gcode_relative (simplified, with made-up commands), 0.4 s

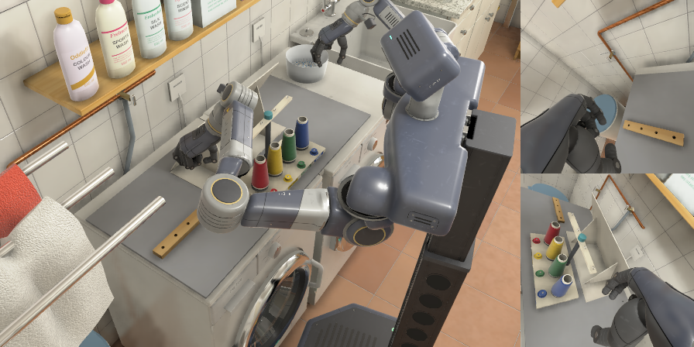R 366 -481 313, -1 0 -100, 85 52 -1, 51, tips 16 14 124, 24 80 125, 6 80 126, -10 40 66, -21 39 60. L 537 109 300, 0 0 -100, -85 -53 0, 18, tips 17 -24 107, 17 -70 108, 6 -43 74, -10 -40 66, -21 -39 60. Base. Camera 7 955 1229, 28 -66 -70, -92 -39 0

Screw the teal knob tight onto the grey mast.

M2
